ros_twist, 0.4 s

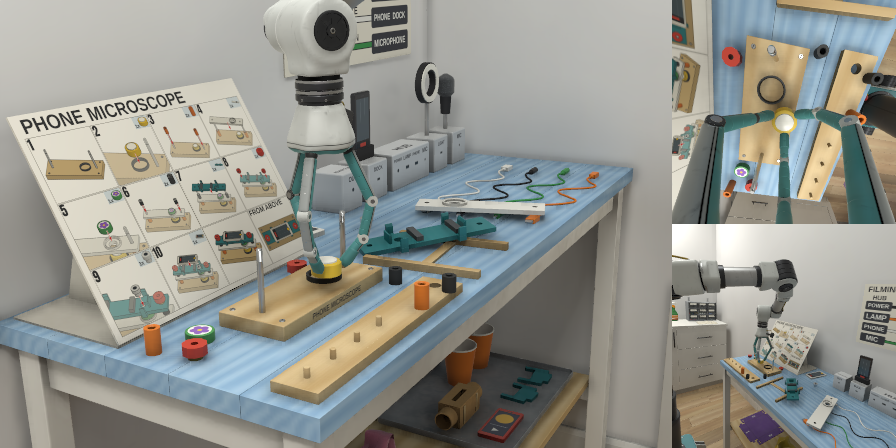R 517 -28 63, -1 1 -100, -94 34 1, 35, tips 0 -23 199, 21 12 199, -20 12 199. Base. Camera -41 847 412, 50 -82 -28, -85 -52 -3

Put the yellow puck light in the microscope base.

twist: {linear: {x: 0.039, y: -0.053, z: -0.007}, angular: {x: 0.00, y: 0.00, z: 0.00}}
gripper: {position: 0.019}
thumb: {thumb_x: 0.000, thumb_y: 0.000, thumb_z: 0.000}
index: {index_x: 0.000, index_y: 0.000, index_z: 0.000}
middle: {middle_x: 0.000, middle_y: 0.000, middle_z: 0.000}
cmd_vel: {linear: {x: 0.000, y: 0.000}, angular: {z: 0.000}}
